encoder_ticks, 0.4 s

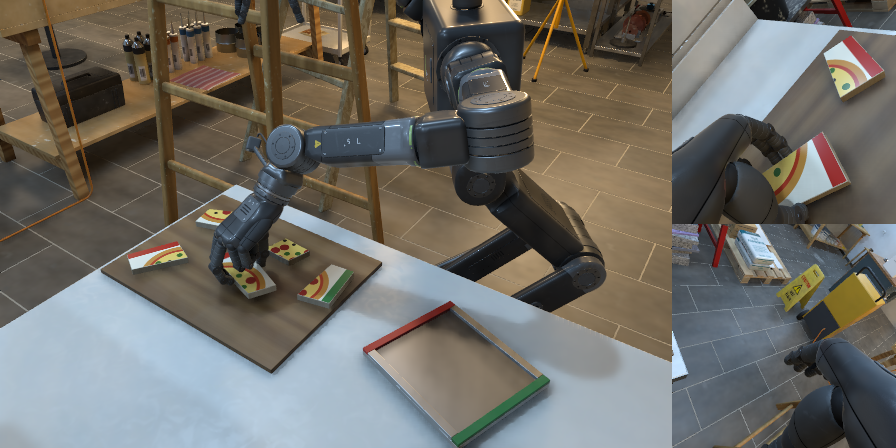R joints 129 7 -78 89 -93 101 -99, 433 64 320, 0 0 -100, 100 0 0, 96, tips 15 -12 123, 21 106 124, 4 106 125, -13 107 122, -28 104 102. L joints -12 102 6 110 61 -60 73, 452 510 34, 0 0 -100, -80 -60 1, 47, tips 15 -14 124, 23 -76 125, 6 -76 125, -10 -40 60, -21 -40 54. Torso joints 230. Base. Camera 287 1264 654, 1 -82 -57, -100 -1 0
3519,2130,1157,3060,984,3200,922,96,15,-12,123,21,106,124,4,106,125,-13,107,122,-28,104,102,1910,3206,2121,3294,2737,1371,2876,47,15,-14,124,23,-76,125,6,-76,125,-10,-40,60,-21,-40,54,230,0,0,2048

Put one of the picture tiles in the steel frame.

3519,2130,1158,3061,984,3201,922,96,15,-12,123,21,106,124,4,106,125,-13,107,122,-28,104,102,2216,3212,1885,3325,2795,1330,2810,32,16,-32,121,23,-68,124,6,-67,123,-10,-41,57,-21,-41,52,230,0,0,2048
